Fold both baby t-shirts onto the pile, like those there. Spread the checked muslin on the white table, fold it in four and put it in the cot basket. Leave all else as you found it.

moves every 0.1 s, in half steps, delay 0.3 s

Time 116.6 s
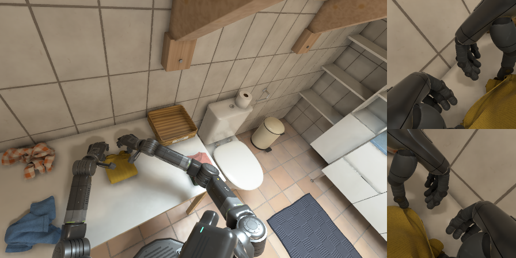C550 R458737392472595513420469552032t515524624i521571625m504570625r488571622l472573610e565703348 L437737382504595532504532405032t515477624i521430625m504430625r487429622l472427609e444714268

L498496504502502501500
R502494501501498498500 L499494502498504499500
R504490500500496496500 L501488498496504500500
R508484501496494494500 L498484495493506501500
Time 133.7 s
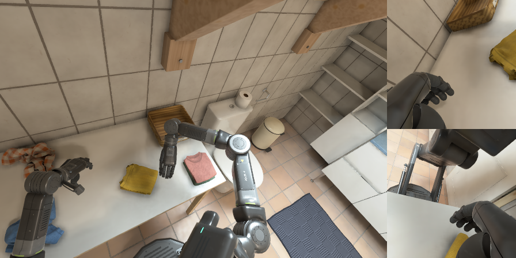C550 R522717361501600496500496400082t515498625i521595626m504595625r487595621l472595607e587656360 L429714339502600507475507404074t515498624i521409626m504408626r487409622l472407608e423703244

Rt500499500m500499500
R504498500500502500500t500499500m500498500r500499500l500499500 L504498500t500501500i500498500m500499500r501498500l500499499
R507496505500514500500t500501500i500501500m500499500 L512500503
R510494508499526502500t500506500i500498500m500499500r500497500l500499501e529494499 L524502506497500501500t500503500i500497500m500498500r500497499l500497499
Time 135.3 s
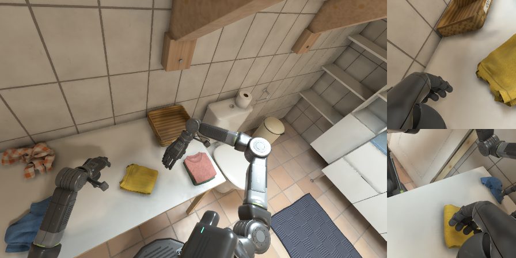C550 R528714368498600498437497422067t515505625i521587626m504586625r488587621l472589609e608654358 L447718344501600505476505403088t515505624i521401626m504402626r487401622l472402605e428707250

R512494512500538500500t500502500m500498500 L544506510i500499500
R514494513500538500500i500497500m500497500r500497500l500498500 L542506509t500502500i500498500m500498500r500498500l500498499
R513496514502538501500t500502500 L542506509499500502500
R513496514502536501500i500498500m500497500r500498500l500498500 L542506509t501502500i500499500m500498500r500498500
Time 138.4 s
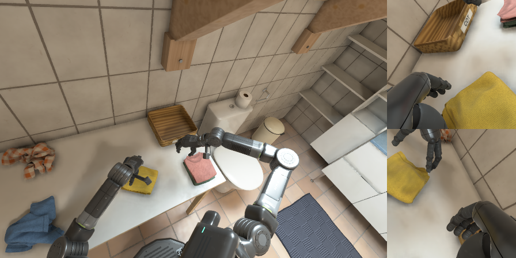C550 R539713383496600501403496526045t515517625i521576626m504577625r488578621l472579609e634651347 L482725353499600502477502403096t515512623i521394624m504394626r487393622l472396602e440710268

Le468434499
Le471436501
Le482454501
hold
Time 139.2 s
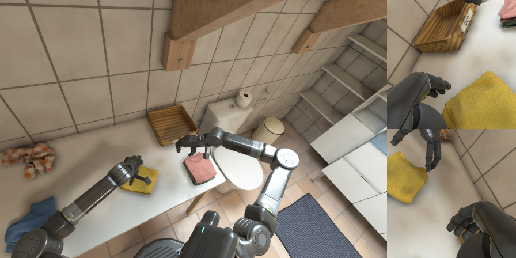C550 R539713383497600501404496527045t515517625i521576626m504577625r488578621l472579609e635651347 L482725353500600502477502403096t515512623i521394624m504394626r487393622l472396602e427687268

L516516498t500494502i500504501m500501500
L516518498500496500500t500498501i500502501r500502500
L516520498t500495501i500503501m500501500r500502500l500501501
L516520498501496498500t500499500i500502500r500503500
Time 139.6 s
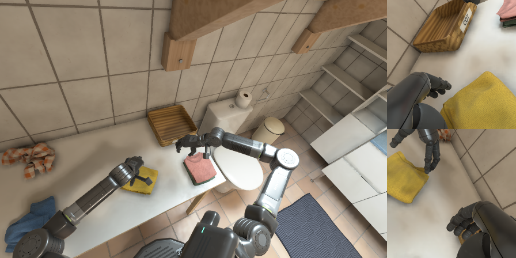C550 R539713383496600501404496527045t515517625i521576626m504577625r488578621l472579609e635651347 L483726353500600502478502403096t515511623i521396625m504395626r487395622l472397603e428688268

L514522497t500497501i500502501m500499500l500502501
L510522496500496500500t500491502i500505501m500502500r500503500l500502501
L505522498t500499500i500501500m500504500
L503522497500498500500
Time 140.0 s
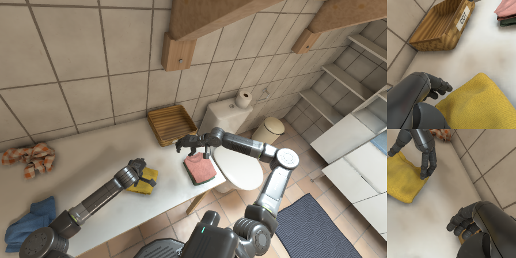C550 R539713383496600501404496527045t515517625i521576626m504577625r488578621l472579609e635651347 L487731353500600502480502402094t515507624i521400626m504396626r487398622l472399604e430691269

L501522498t500502500m500500499
L501520498t500489502i500506501m500502500
L499518497t500498500i500501500m500501500r500502500l500501500
L499516497t500493501i500503501m500503501r500504500l500502501
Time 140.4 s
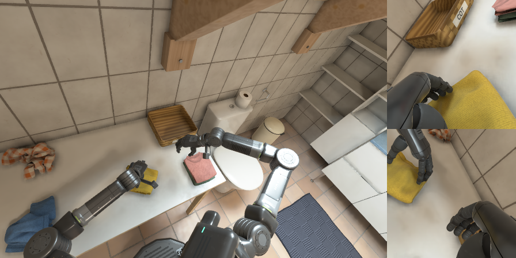C550 R539713383496600501404496527045t515517625i521576626m504577625r488578621l472579609e635651347 L488736353500600501482501402089t515504625i521401626m504400626r487400622l472402606e431694269

L499514497t500490500i500505500m500504500r500504500
L499510497t500490501i500505501r500503500
L499506497t500495500i500502500m500502500r500502500
Lt500501499r500503500l500502501
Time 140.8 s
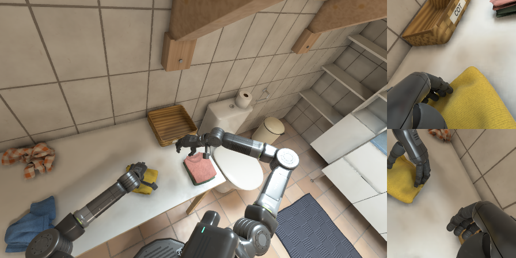C550 R539713383496600501404496527045t515517625i521576626m504577625r488578621l472579609e635651347 L488740353500600501482501402080t515498626i521404627m504401626r487403622l473405607e432696269

R499498497 Lt500504499i500499499
Lt500505499i500498499
Lt500505499i500499499r500502500l500502501
hold
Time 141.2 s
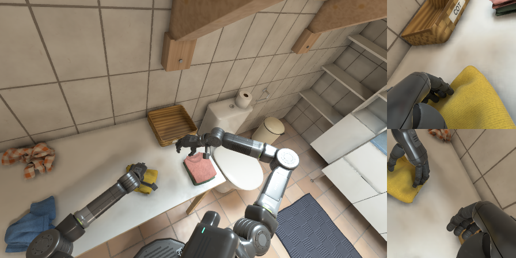C550 R539713383496600501404496527045t515517625i521576626m504577625r488578621l472579609e635651347 L488741353500600502482502402072t515493626i521407627m504403626r487406621l472405607e432697268

Lr500502500
Lt500502500m500501500r500502500l500501500
hold
L499502497500494500500l500501500
L502502496498486499500t500502500
L502502494497480501500
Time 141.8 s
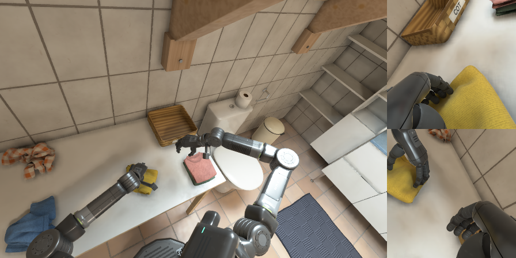C550 R539713383497600501404496527045t515517625i521576626m504577625r488578621l472579609e634651347 L488741353500600502481502402078t515498625i521406626m504404626r488409621l472408608e432697268

L503502493497476501500e509502510
L503502493500474500500
L503502493500474500500
L503502493500474500500
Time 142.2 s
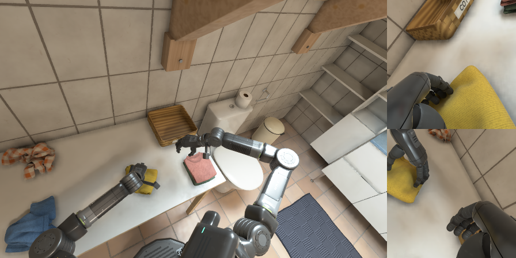C550 R539713383496600501404496527045t515517625i521576626m504577625r488578621l472579609e634651347 L489741353500600501492501400079t514499625i521406626m504404626r488410621l472409608e433698269

L503502493500472500500
L503502493500470500500
L503502493498470499500
L505502493498470499500
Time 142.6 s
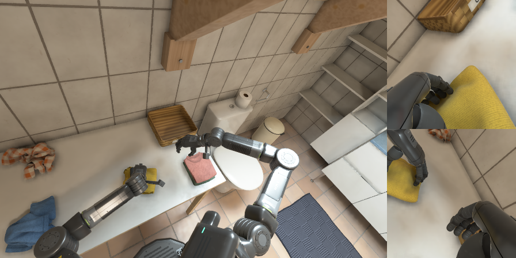C550 R539713383496600501404496527045t515517625i521576626m504577625r488578621l472579609e634651347 L490741352500600501512501401080t514500625i521406626m504404626r488410621l472409608e436700271

L503502493500468500500
L503502493500468500500
L503502493500468500500
L505502493498468499500e525506519
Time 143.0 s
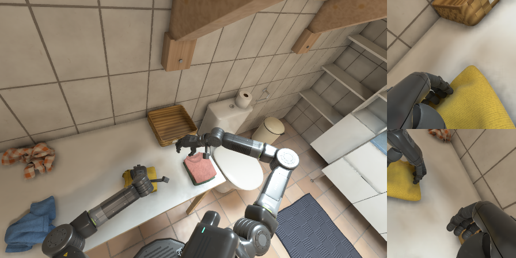C550 R539713383496600501404496527045t515517625i521576626m504577625r488578621l472579609e634651347 L490741352500600501530501405080t514500625i521406626m504404626r488410621l472409608e439702273

L505502493498466499500e526504520
L503502493500466500500
L504502491499466502500
L504502491500466500500
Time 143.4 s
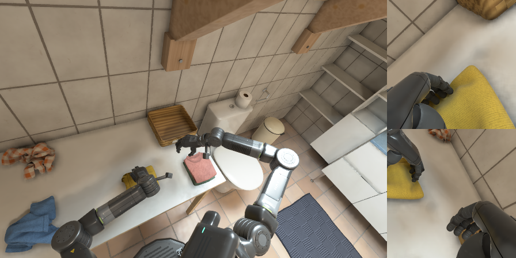C550 R539713383496600501404496527045t515517625i521576626m504577625r488578621l472579609e634651347 L491741351500600501551501414080t514500625i521406626m504404626r488410621l472409608e443704276

L506502492498466499500
L503502493500472500500
hold
hold
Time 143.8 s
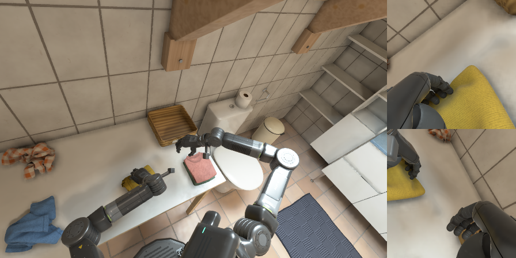C550 R539713383496600501404496527045t515517625i521576626m504577625r488578621l472579609e634651347 L492741350500600501570501428080t514500625i521406626m504404626r488410621l472409608e449706280

hold
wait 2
L502502496498486499500
L505502493498472499500e520494519
L505502493500466500500e520484526
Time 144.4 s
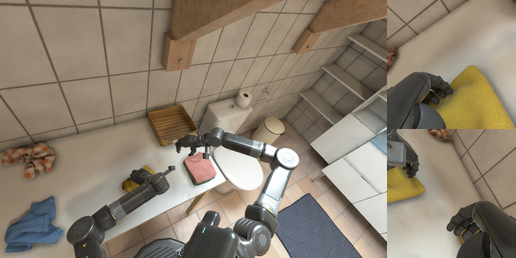C550 R539713383497600501404496527045t515517625i521576626m504577625r488578621l472579609e634651347 L492741350499600501576501435080t514500625i521406626m504404626r488410621l472409608e452707282

L505502493500466500500e518480525
L505502493500466500500e511460531
L506502492500466500500e505442535
L503502493498466499500e506438533
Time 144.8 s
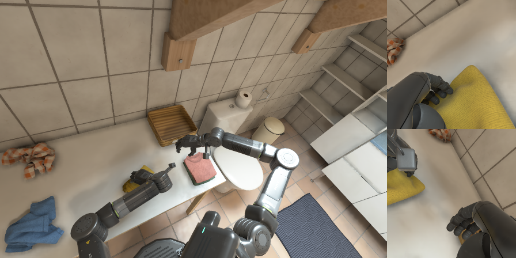C550 R539713383497600501404496527045t515517625i521576626m504577625r488578621l472579609e634651347 L493741349499600501585501447080t514500625i521406625m504404626r488410621l472409608e455705285

L503500493499466497500e512446529
L503500493501468498500e515456526
L503502493500468500500e519462523
L503502493498468499500e519468521
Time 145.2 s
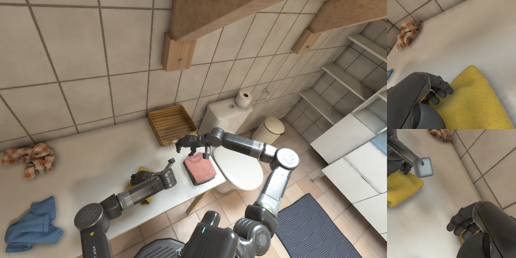C550 R539713383496600501404496527045t515517625i521576626m504577625r488578621l472579609e634651347 L494741348499600501596501471080t513500625i521406625m504404625r488410621l472409608e457693292

L505500493498468499500e521472517
L505502493500470500500e520476515
L505502493500472500500e521478513
L503502493501472498500e517482511
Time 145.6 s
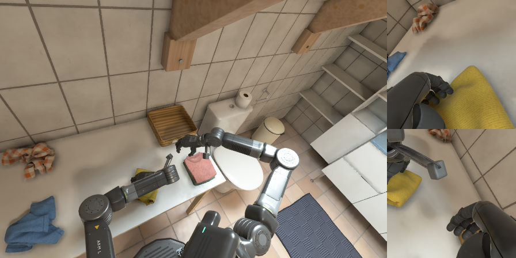C550 R539713383496600501404496527045t515517625i521576626m504577625r488578621l472579609e634651347 L495741347499600501599501490080t513500625i521406625m504404625r488410621l472409608e460687296

L503500493501472498500e517486511
L505502493501474498500e518488510
L504502495498474499500e518492508
L504500495498476499500e517490507
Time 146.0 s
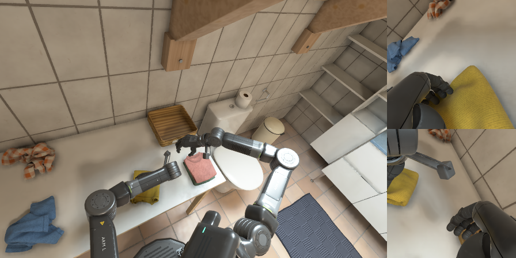C550 R539713383496600501404496527045t515517625i521576626m504577625r488578621l472579609e634651347 L495741347499600501599501510080t513500625i521406625m504404625r488410621l472409608e463682298

L502502494500478500500
Le507496503
L502502496501494498500
hold
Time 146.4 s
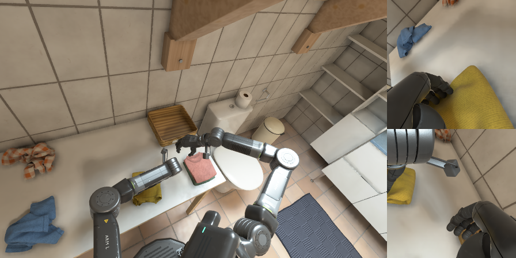C550 R539713383497600501404496527045t515517625i521576626m504577625r488578621l472579609e634651347 L496741346499600500596501528080t513500625i521406625m504404625r488410621l472409608e466680300

hold
hold
L500490496500502500500
L498480495e497480503
